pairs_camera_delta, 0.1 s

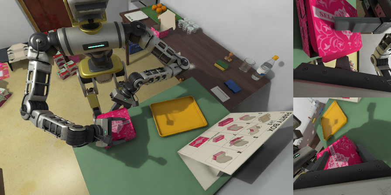R -114 151 667, 66 7 75, 4 99 -13, 89. L -176 75 724, -61 75 26, -68 -34 -65, 0. Base. Camera 1570, 7 -56 -82

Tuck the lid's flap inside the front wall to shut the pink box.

R: position x=-3 y=+0 z=+6 rotation rx=-3.0 ry=-0.6 rz=-3.5 grip=-1 | L: position x=+2 y=+2 z=-4 rotation rx=+4.1 ry=-1.6 rz=+0.9 grip=+1 | base forward=+0 left=+0 turn_left=+0.0
